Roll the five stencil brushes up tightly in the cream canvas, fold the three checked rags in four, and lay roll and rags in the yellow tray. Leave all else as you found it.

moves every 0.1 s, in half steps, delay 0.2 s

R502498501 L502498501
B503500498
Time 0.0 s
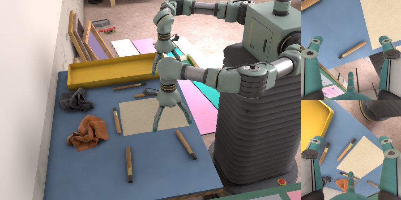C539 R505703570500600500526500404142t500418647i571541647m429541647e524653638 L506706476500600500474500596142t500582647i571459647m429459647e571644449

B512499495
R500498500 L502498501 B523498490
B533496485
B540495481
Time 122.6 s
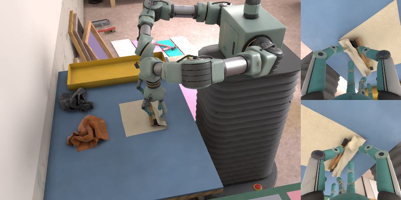C539 R487723544505600501599495516045t500470646i527515646m474515646e494647611 L494723507505600500401505484045t500531647i526485647m474485646e528637454

L504492502
hold
hold
hold
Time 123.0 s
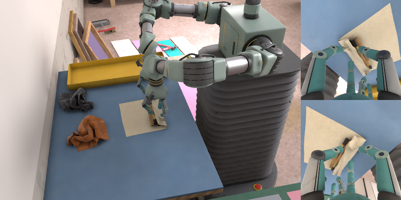C539 R487721544501600500599500516045t500470646i527515646m474515646e494645613 L494721507500600499401500484045t500531647i526485647m474485646e530635452

hold
R500496504i499499500m501500500 L504498502503500504500t500508500i507496500m493495500
R495496509t500505499i494496498m506497498 L507498504506500506500t500509500i508495500m492495500
R489494517502500501500t500503500i497498500m502499500 L511498506511500508500i507496500
R486492522t500503499i496498499m504498499 L512496507515500510500
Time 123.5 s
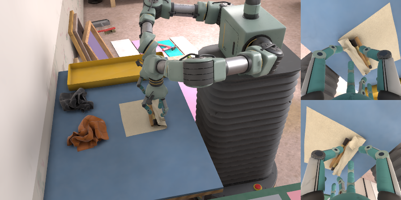C539 R487721545501600500599500516044t500470646i526515646m474515646e494645613 L494721507499600500401499484053t500535647i530483647m471483647e530636452

R482490524t500508497i490494496m510494496 L514496508517500514500
R480490528t500501500i499499500m501499500 L516496509518500517500
R479492530t500505499i494496498m505497498 L519498511520500518500
R478492531t500496502i505503503m495503503 L519498511521500516500
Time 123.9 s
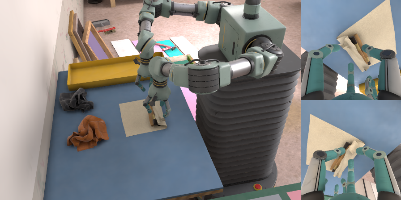C539 R484720548500600500599500516027t500477644i518510644m482511644e495644615 L496721508492599509402494484063t500540647i534480647m466480647e533638447

R477490529 L519498511521500516500
R476490530499500502500 L518498510521500516500
R473492528 L515502510517500514500
R468496528 L511504508513500509500
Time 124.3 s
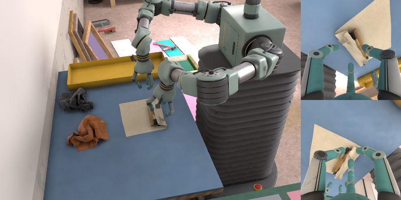C539 R480719553500600500599500516034t500474646i521512646m478513646e495643620 L498721510482596522403486482063t500540647i535480647m466480647e539642439

R461498524 L508506507508500507500
R458502523 L506508506
R459504521 L506510506
R460504519 L507512504
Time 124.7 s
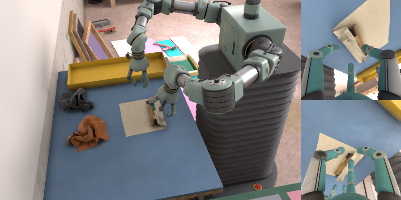C539 R474718558500600500599500516036t500474646i522513647m478513646e496643623 L500722512477593529404482481063t500540647i535480647m466480647e543646434

R460502519 L505510503
R460502519 L505510503
R459502521 L504510505
R462504520 L504512505
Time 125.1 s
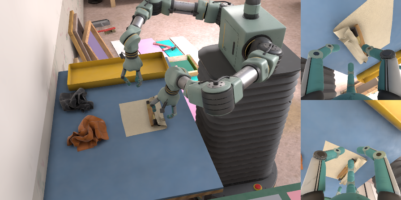C539 R466719561500600500599500516036t500474646i522513647m478513646e496644624 L501724512476593529404481481063t500540647i535480647m466480647e543648434

R471502516 L503518504
R481500510 L503522504
L501522503
L501516503
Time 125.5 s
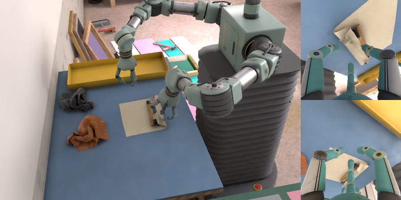C539 R459720564500600500599500516036t500474646i522513647m478513646e495645623 L501727513476593529404481481063t500540647i535480647m466480647e542650435

R502498501 L501510503
hold
hold
hold
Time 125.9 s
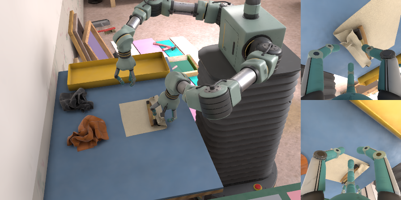C539 R458720565500600500599500516036t500474646i522513647m478513646e495645623 L501731513476593529404481481063t500540647i535480647m466480647e542653435

L500496500
L497496501
L494496499
L491498500e494496506
L489496499e494494506
L488494500e494496506
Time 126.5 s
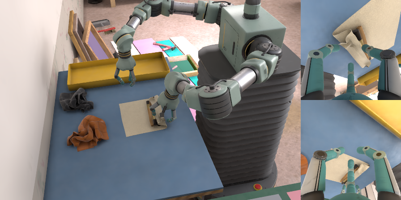C539 R458720565500600500599500516036t500474646i522513647m478513646e495645623 L500730513476593529404481481063t500540647i535480647m466480647e541653435

L489490499e494494506
L491488500
L491484500
L493486501
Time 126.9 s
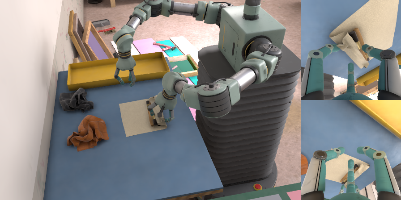C539 R458720565500600500599500516036t500474646i522513647m478513646e495646623 L498730513476593529404481481063t500540647i535480647m466480647e541652436

L493486501
L493486501
L490486501
L490488501
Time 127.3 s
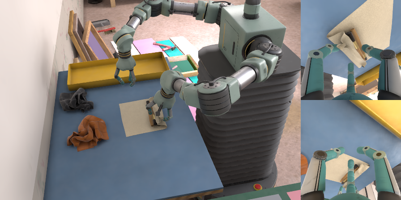C539 R458720565500600500599500516036t500474646i522513647m478513646e495645623 L496728512476593529404481481063t500540647i535480647m466480647e541650436

L488490500
L488492500
L488492500
L487494502
